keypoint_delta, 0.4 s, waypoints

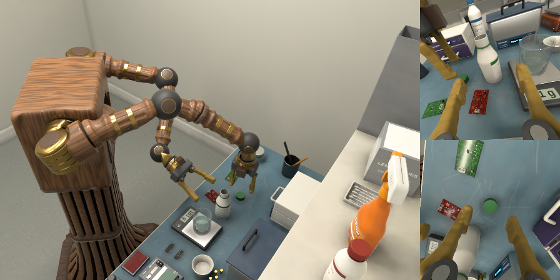R 156 974 815, 0 100 0, 90 0 -44, 61. L 15 965 784, 79 30 -54, -57 0 -82, 88. Camera 1910, 3 68 73, 100 -4 0

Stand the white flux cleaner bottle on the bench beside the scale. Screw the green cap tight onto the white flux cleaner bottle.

R502548502510499497491500506 L549517468510499514490501485
